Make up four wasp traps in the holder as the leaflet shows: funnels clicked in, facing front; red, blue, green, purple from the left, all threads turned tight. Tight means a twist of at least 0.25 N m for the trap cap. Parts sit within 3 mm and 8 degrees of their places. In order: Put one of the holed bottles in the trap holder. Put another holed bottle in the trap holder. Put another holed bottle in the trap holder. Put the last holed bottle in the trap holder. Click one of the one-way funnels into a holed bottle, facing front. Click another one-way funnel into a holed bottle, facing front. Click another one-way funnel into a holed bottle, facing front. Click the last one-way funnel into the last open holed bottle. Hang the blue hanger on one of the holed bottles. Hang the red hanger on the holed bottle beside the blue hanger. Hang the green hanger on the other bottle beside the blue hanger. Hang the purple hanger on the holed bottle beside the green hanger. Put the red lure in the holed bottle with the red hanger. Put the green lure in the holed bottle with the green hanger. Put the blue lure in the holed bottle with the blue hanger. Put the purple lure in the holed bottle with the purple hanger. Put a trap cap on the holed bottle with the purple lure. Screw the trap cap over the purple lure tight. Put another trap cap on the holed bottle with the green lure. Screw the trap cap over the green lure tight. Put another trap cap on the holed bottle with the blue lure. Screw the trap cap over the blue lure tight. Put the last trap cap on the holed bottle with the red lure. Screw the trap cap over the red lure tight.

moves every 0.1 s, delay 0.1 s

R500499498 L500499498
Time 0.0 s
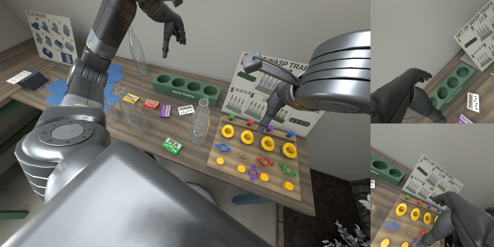C557 R557572304500600500556500583096t515488623i521606624m504606625r487607622l472604602e614524247 L490563377500600500444500417096t515512623i521394624m504394625r487393622l472396602e422567337 E534556

R500496498e501508504 L500495498
R500489498e502518509 L500488498e501492500
R500481499e501524512 L501480499e503485500
R501479499e498524513 L501478499e503482499
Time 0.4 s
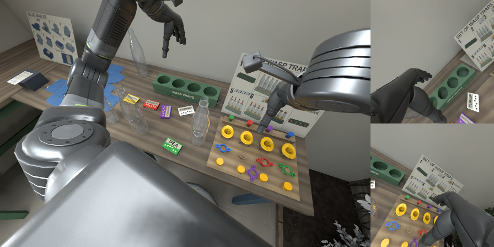C557 R558572304500600500556500583096t515488623i521606624m504606625r487607622l472604602e615529249 L490563377500600500444500417096t515512623i521394624m504394625r487393622l472396602e422567337 E534556

R501483499e496524512 L501482499e502484498
Re495527511 Le502493499
R500498499
L500499498
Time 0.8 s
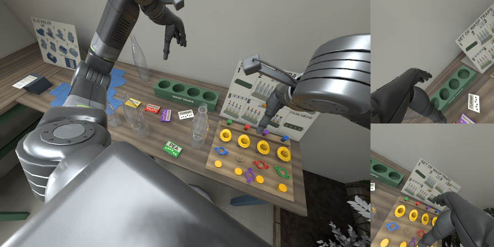C557 R558573305500600500556500583096t515488623i521606624m504606625r487607622l472604602e615544254 L491564378500600500444500417096t515512623i521394624m504394625r487393622l472396602e424568337 E534556

hold
hold
hold
E491495
E467481
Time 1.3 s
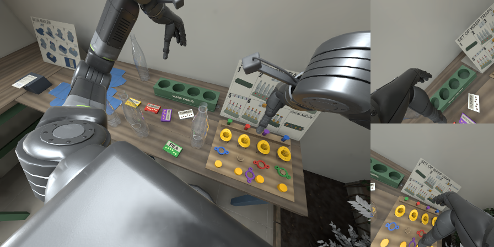C557 R558573305500600500556500583096t515488623i521606624m504606625r487607622l472604602e614546255 L491563378500600500444500417096t515512623i521394624m504394625r487393622l472396602e424568338 E534556

E434461
E404444
E390436
E397440
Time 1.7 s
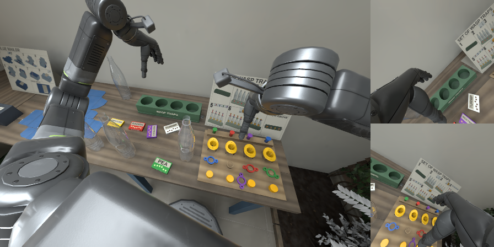C550 R542575314500600500537500593096t515488623i521606624m504606625r487607622l472604602e607548276 L461566371500600500462500407096t515512623i521394624m504394625r487393622l472396602e404571317 E522549

E426456
hold
hold
hold
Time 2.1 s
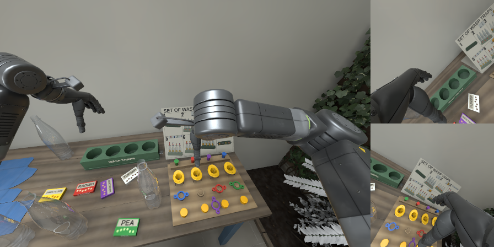C538 R509580320500600500502500600096t515488623i521606624m504606625r487607622l472604602e583553308 L413571345500600500498500400096t515512623i521394624m504394625r487393622l472396602e379575275 E501537

hold
hold
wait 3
Li501500500r500511501l500502501
Li502500500m501500500r500542494l502524507
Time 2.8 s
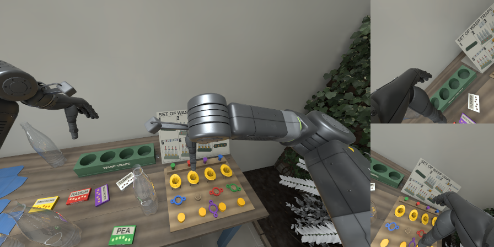C537 R507580320500600500500500600096t515488623i521606624m504606625r487607622l472604602e582553309 L411571343500600500500500400096t515512623i521394624m504394625r487394622l472396602e378576272 E500536

Li502500500m502500500r502563467l506554496
Lr503550448l507561468
Ll505538455
Ll501511465
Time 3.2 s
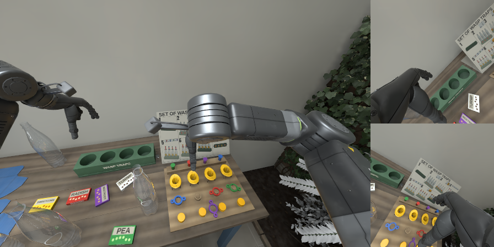C537 R507580320500600500500500600096t515488623i521606624m504606625r487607622l472604602e582553309 L411571343500600500500500400096t515512623i523394624m506394625r490460580l478459586e378576272 E500536

Ll500500486
Li500502501r500499495l500498494
R514494499e514493495 L512491498500499500500t500494501i500509501m500506500e501491505
R534487500e538477484 L530478496500498500500t500489501i500514501m500512500e503478514
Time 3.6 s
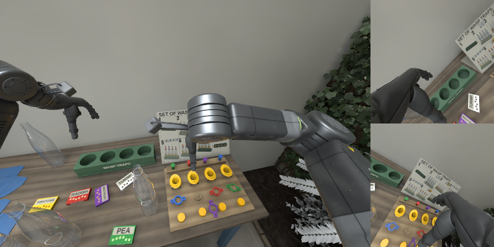C537 R507580320500600500500500600096t515488623i521606624m504606625r487607622l472604602e582553309 L411571343500600500500500400096t515512623i523396625m506394625r490460568l478461561e378576272 E500536

R551480500500501500500e557464471 L547476493500497500500t500488501i501512500m500512500r500500499e506470519
R559478500e562460461 L556486491500497501500t500487500i501510500m500512500e507471519
R557477500500502501500e557471457 L555506491500496501500t500488500i500511500m500512500e506477512
R555478500e550486458 L548525493500496500500t500487500i500510500m500512500e505491509
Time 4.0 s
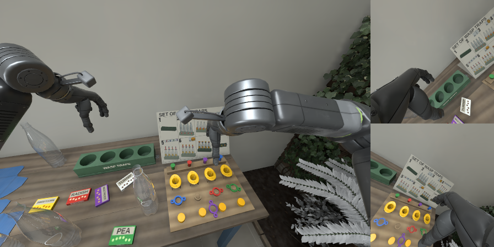C537 R525573321500600500501500600096t515488623i521606624m504606625r487607622l472604602e600543300 L427565341499600500503500400070t515496624i524412626m506410625r490460566l478461560e379567278 E500536

R553478500500501500500 L533527495t500493500i500502500m500503500
R553478501500501500500 L516516497t501475497i499510499m500511498r500500498l500500498
R554478501 Lt500498500i500502500m500503500r499500500l501500500
R555478501500502500500 L500499499t501486498i499510499m500510499r500500499l501500499
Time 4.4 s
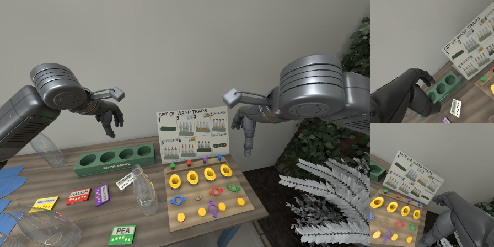C537 R545565322499600500503500600096t515488623i521606624m504606625r487607622l472604602e618540284 L438573340500600500507500400040t515477624i523423625m506422624r490460565l478461559e381565281 E500536

R556478500 Lt499510501i501497500m500498501r500500501l500500501
R555478500
R555478501500501499500
R554478501 Lt500504500i500498500
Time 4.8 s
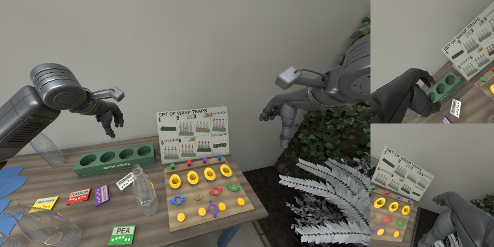C537 R566557322499600500504500600096t515488623i521606624m504606625r487607622l472604602e629544269 L438573340500600500507500400047t515484624i524422625m506422625r490460566l478461560e381565281 E500536

R555478501500502499500
R554478501
R554478501500502500500
R554478501
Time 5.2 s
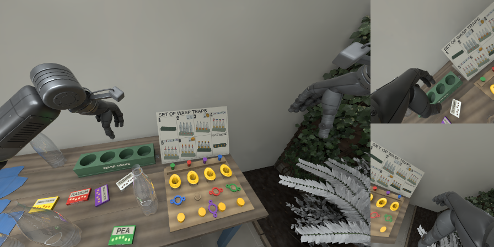C537 R587549323500600500506500600096t515488623i521606624m504606625r487607622l472604602e634546257 L438573340500600500506500400050t515486624i524421625m506421625r490460566l478461560e381565281 E500536

R555478501
R554478501501501499500e503499487
R542483501e502497490
R521491500e501498495
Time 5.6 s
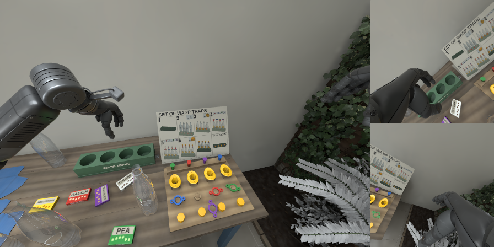C537 R608541323499600500507500600096t515488623i521606624m504606625r487607622l472604602e636547251 L438573340500600500507500400050t515486624i524421625m506421625r490460566l478461560e381565281 E500536

hold
hold
hold
hold
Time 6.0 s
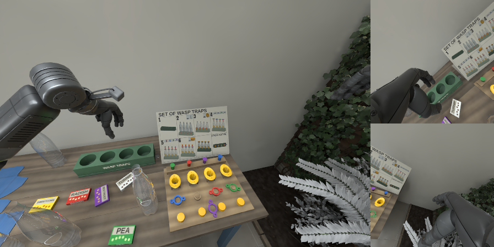C537 R611540324500600501508499600096t515488623i521606624m504606625r487607622l472604602e636546250 L438573340500600500506500400050t515486624i524421625m506421625r490460566l478461560e381565281 E500536

hold
R499498499
R498498499 L499499499
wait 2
L499499500
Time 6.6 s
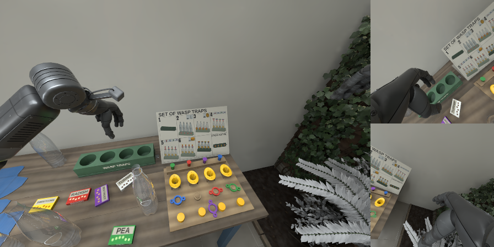C537 R611540324500600501508499600096t515488623i521606624m504606625r487607622l472604602e636546250 L438573340500600500507500400050t515486624i524421625m506421625r490460566l478461560e381565281 E500536

hold
B499500501
B490498505
B476496512
B462494519
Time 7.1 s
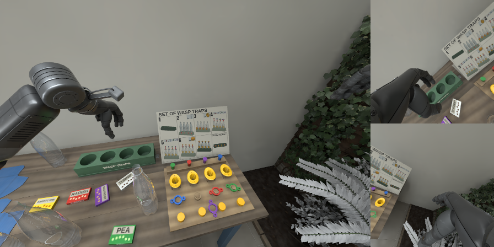C537 R611540323500600500508500600096t515488623i521606624m504606625r487607622l472604602e636546249 L438573339500600500506500400050t515486624i524421625m506421625r490460566l478461560e381565280 E500536

B455492523
B456492522
B466494517
B482497509
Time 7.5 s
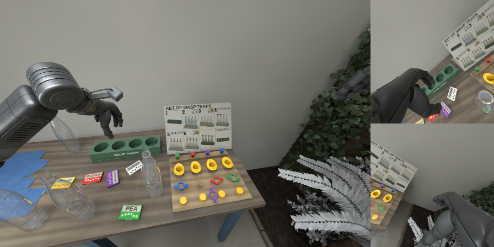C537 R611539322500600501508499600096t515488623i521606624m504606625r487607622l472604602e636546251 L438572339500600501507501400050t515486624i524421625m506421625r490460566l478461560e381565282 E500536

hold
hold
R497500506499500500500
hold
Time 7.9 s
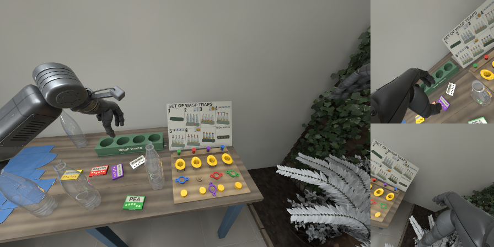C537 R611540325500600500508500600096t515488623i521606624m504606625r487607622l472604602e635546252 L438573341500600500506500400050t515486624i524421625m506421625r490460566l478461560e381565282 E500536

hold
hold
hold
hold
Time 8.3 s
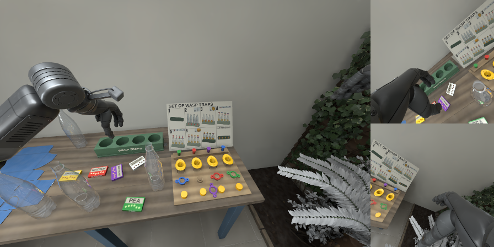C537 R611539323500600501508499600096t515488623i521606624m504606625r487607622l472604602e636546251 L438573339500600500507500400050t515486624i524421625m506421625r490460566l478461560e381565282 E500536

hold
hold
hold
L515502497500499500500e506493508
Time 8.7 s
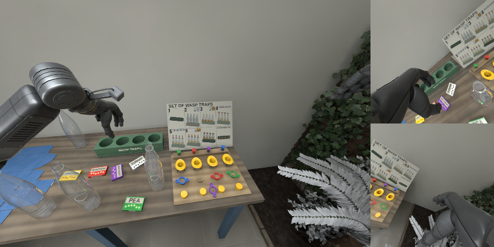C537 R611540324500600500508500600096t515488623i521606624m504606625r487607622l472604602e636546250 L438573340500600500507500400050t515486624i524421625m506421625r490460566l478461560e381565281 E500536

L531505495500498500500e511486515
L542507494500497500500e517481521
L543507494500496500500e519479522
L543507495500496500500e522478523
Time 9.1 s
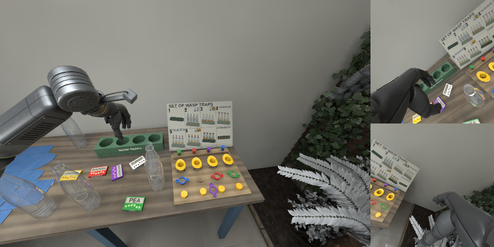C537 R611540324500600500508500600096t515488623i521606624m504606625r487607622l472604602e636546251 L448575339500600500509500400050t515486624i524421625m506421625r490460566l478461560e385561286 E500536

L540506495500497500500e522477521
L533505495501498499500e519479516
L523504496e514487511
L511502497500499499500
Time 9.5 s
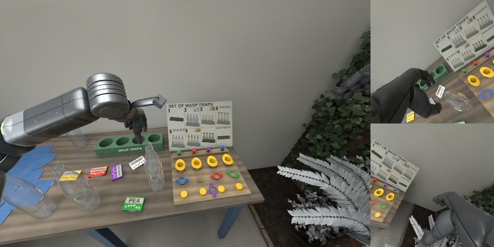C537 R611540324500600500508500600096t515488623i521606624m504606625r487607622l472604602e635546250 L463577337500600500513500401050t515486624i524421625m506421625r490460566l478461560e392553294 E500536

hold
L499499499
hold
hold
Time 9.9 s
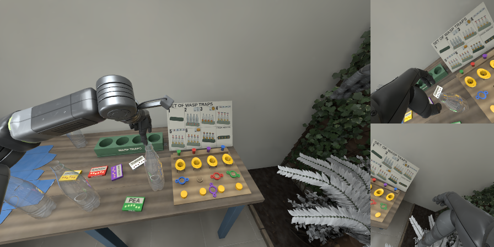C537 R611540324500600500508500600096t515488623i521606624m504606625r487607622l472604602e635546251 L466578336500600500514500401050t515486624i524421625m506421625r490460566l478461560e394551295 E500536

hold
L500513498
L500527497500500501500
L500532497
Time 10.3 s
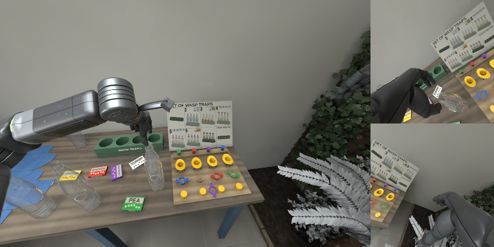C537 R611540324500600500508500600096t515488623i521606624m504606625r487607622l472604602e635546251 L466581336500600500514500401050t515486624i524421625m506421625r490460566l478461560e394552296 E500536

L499527498
L499522499
L499520499
L499513499
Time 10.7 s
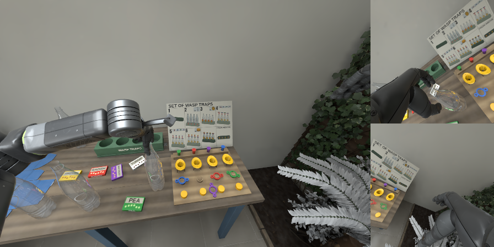C537 R611540324500600500508500600096t515488623i521606624m504606625r487607622l472604602e636546251 L467591335499600500514500401050t515486624i524421625m506421625r490460566l478461560e394558295 E500536

hold
hold
Lt500496500i500503500m500503500
Lt500491500i500508500m500508500
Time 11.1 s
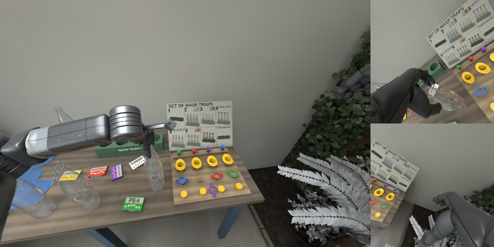C537 R611540324500600500508500600096t515488623i521606624m504606625r487607622l472604602e636546251 L467594335499600500514500401050t515486624i524421625m506421625r490460566l478461560e394560295 E500536

Lt500488500i500512500m500512500
Lt500489500i500512500m500512500
Lt500498500i500501500m500501500
Lt501493498i499502499m500503498r500500498l501500498
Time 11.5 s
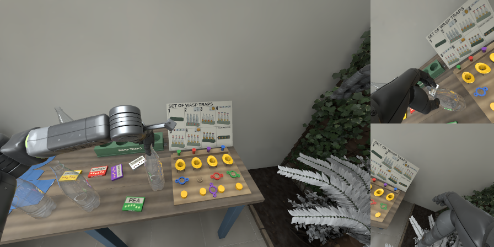C537 R611540324500600500508500600096t515488623i521606624m504606625r487607622l472604602e636546251 L467594335499600500514500401026t515474624i524434625m506433626r490460566l478461560e393559295 E500536

Lt501492498i499502499m500503498r500500497
Lt501494499r500500497l501500497
Lt500497500r500500497
Lt500495499i500503500m500504499r500500497l500500498
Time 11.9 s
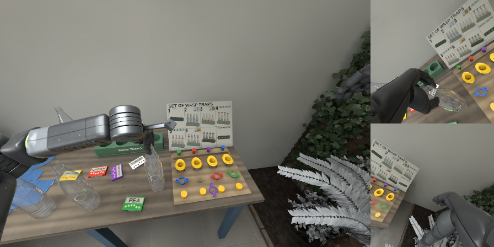C537 R611540324500600500508500600096t515488623i521606624m504606625r487607622l472604602e636546251 L466594335499600500514500401024t515472624i523433625m506433625r490460563l479460557e393559295 E500536

Lt500493498m500504499r500500497l500500498
Lr500500497l500500498
L498492501t500492498i500504499m500505499r500500497l501499498
L497478502501500499500l500499498
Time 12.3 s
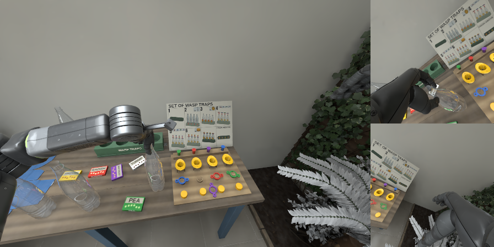C537 R611540324500600500508500600096t515488623i521606624m504606625r487607622l472604602e636546251 L466593335499600500514500401023t515471624i524433625m506433625r490460560l479460554e393559295 E500536

L495465510r500499498l500499498e499482500
L493459522502501499500t500492498i499504499l500499498e502479501
L490458533502502500500m500506498e503481502
L488459539503502500500t500491498i499505499r499499499l500499499e505481502
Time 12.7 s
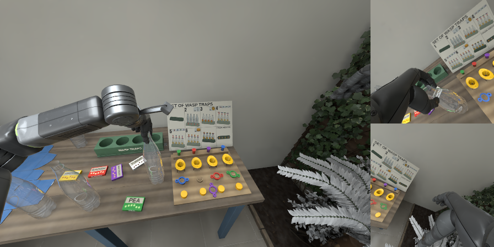C537 R611540324500600500508500600096t515488623i521606624m504606625r487607622l472604602e636546251 L465581341500600502513502401023t515471624i524434625m506434625r490459557l479459552e394554295 E500536

L487462542504502500500e506484503
L486467546504502500500r500499499
L485478550504502500500t500489498r500499499
L484489553504502500500t500489497m500506498r500498499
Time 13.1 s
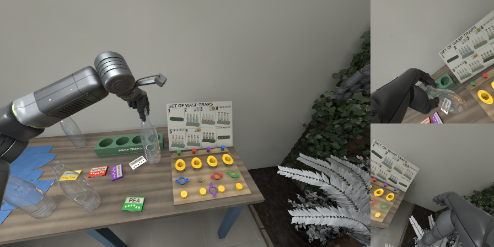C537 R611540324500600500508500600096t515488623i521606624m504606625r487607622l472604602e636546251 L460568358500600505510505401022t515472624i523434625m506434625r490458556l478458551e396548296 E500536

L484499555504501500500i499505499
L484506555504501500500m500507498
L484512554504502500500e515505510
L484516554505502501500e516506510
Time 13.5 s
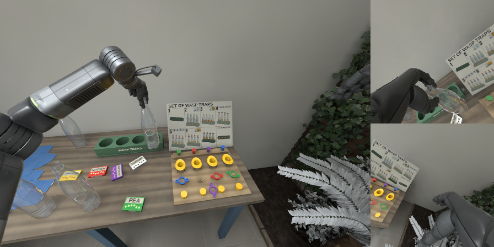C537 R611540324500600500508500600096t515488623i521606624m504606625r487607622l472604602e636546250 L455567379500600509508509401022t515471624i523434625m506434625r490457556l478458551e401549300 E500536

L486516546e515505509
L490513532503501500500
L494507518
L497503507
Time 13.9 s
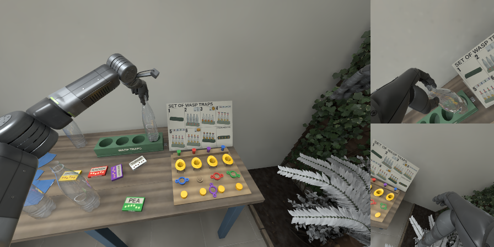C537 R611540323500600500508500600096t515488623i521606624m504606625r487607622l472604602e636546250 L450572395500599513506513401022t515471624i523434625m506434625r490457556l478458551e407550303 E500536

hold
L499500498501500500500
hold
L499499499
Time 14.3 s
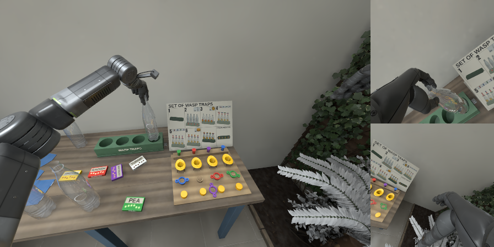C537 R611540323500600500508500600096t515488623i521606624m504606625r487607622l472604602e636546250 L450573396500599514506514401022t515471624i523434625m506434625r490457556l478458551e407551304 E500536

hold
hold
hold
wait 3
L498498498
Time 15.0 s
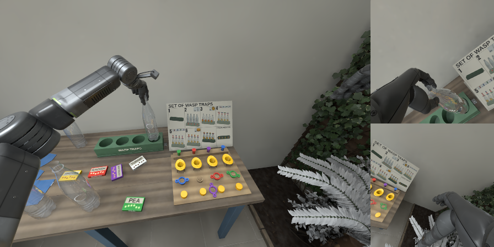C537 R611540323500600500508500600096t515488623i521606624m504606625r487607622l472604602e636546250 L450573397500599514506514401022t515471624i523434625m506434625r490457556l478458551e407551303 E500536

hold
hold
hold
hold
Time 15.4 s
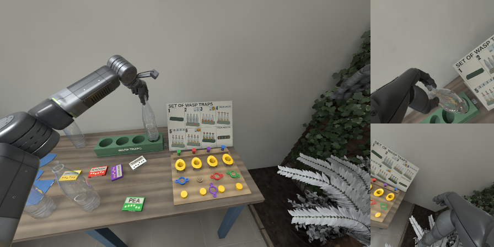C537 R611540323500600500508500600096t515488623i521606624m504606625r487607622l472604602e636546250 L450573396500599514506514401022t515471624i523434625m506434625r490457556l478458551e407551303 E500536

L500501498501499500500
L501503497502499501500
L502505497503499501500
L501505497503499501500
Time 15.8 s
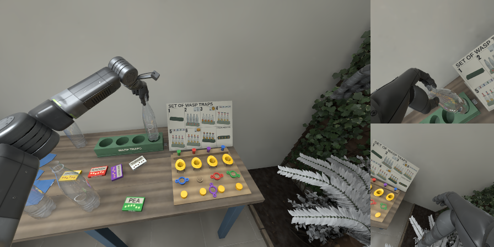C537 R611540323500600500508500600096t515488623i521606624m504606625r487607622l472604602e636546250 L450574396499599515507515401022t515471624i523434625m506434625r490457556l478458551e407551303 E500536

L500506498
L499506498
L499505499
L499505499
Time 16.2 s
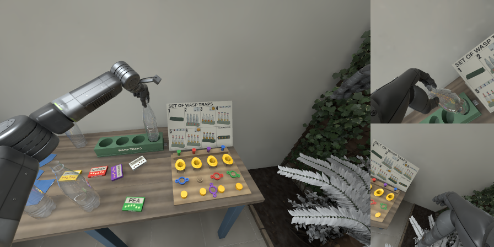C537 R611540323500600500508500600096t515488623i521606624m504606625r487607622l472604602e636546250 L451576396498598518508518402022t515471624i523434625m506434625r490457556l478458551e406553303 E500536

L499504497
L499503496
L499502496
L499503498
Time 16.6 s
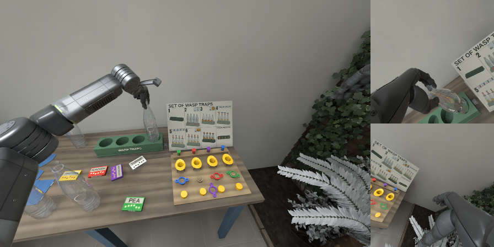C537 R611540323500600500508500600096t515488623i521606624m504606625r487607622l472604602e636546250 L451578395498598518508518402022t515471624i523434625m506434625r490457556l478458551e405554302 E500536

L499504500
L499504502499500500500
hold
hold
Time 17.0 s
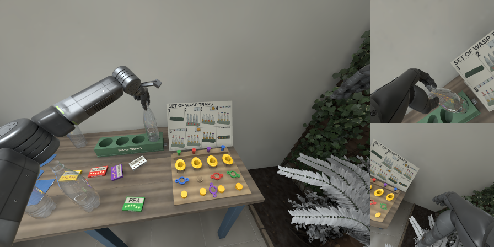C537 R611540324500600500508500600096t515488623i521606624m504606625r487607622l472604602e636546250 L451580396498599517508517402022t515471624i523434625m506434625r490457556l478458551e405555303 E500536

hold
L498499498
hold
L498502503499500500500
L498506510496500499500
